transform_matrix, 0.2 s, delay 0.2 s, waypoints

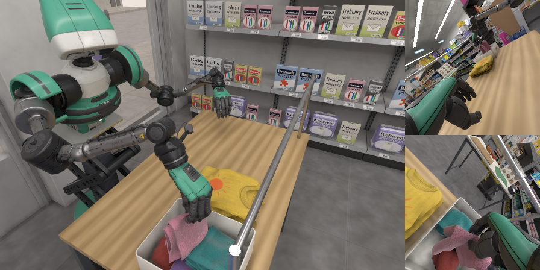R 713 -271 175, -11 -18 -98, 99 -1 -11, 6, tips 12 39 123, 21 60 125, 4 61 125, -13 56 122, -27 57 110. L 524 317 117, 23 -34 -91, -53 75 -41, 32, tips 15 -23 125, 21 -70 126, 4 -71 125, -12 -71 122, -28 -73 109. Base. Camera 931 -614 666, -40 74 -55, 89 46 -2
right matrix: -0.013 0.994 -0.108 0.713 0.983 -0.007 -0.184 -0.271 -0.183 -0.109 -0.977 0.175; gripper: 0.006; thumb: 0.012 0.039 0.123; index: 0.021 0.060 0.125; middle: 0.004 0.061 0.125; ring: -0.013 0.056 0.122; little: -0.027 0.057 0.110
left matrix: -0.820 -0.526 0.228 0.524 -0.573 0.745 -0.342 0.317 0.010 -0.410 -0.912 0.117; gripper: 0.032; thumb: 0.015 -0.023 0.125; index: 0.021 -0.070 0.126; middle: 0.004 -0.071 0.125; ring: -0.012 -0.071 0.122; little: -0.028 -0.073 0.109
base: 0.000 0.000 0.000

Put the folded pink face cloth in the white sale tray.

right matrix: -0.015 0.994 -0.108 0.742 0.982 -0.006 -0.187 -0.273 -0.186 -0.109 -0.976 0.160; gripper: 0.000; thumb: 0.017 0.052 0.119; index: 0.021 0.052 0.122; middle: 0.004 0.057 0.124; little: -0.027 0.058 0.110
left matrix: -0.820 -0.526 0.228 0.523 -0.573 0.745 -0.342 0.317 0.010 -0.411 -0.912 0.117; gripper: 0.031; middle: 0.004 -0.070 0.125; ring: -0.012 -0.071 0.121
base: 0.000 -0.001 0.000
